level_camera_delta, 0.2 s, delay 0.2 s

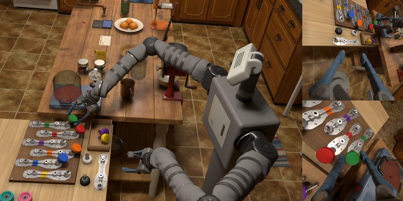R -299 1320 1368, -60 80 -6, -69 -48 53, 53. L 9 1224 1010, -52 70 48, 27 -40 87, 53. Camera 1346, 6 65 76, 100 -9 0

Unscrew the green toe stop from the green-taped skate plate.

R502501501435594496503 L500500500
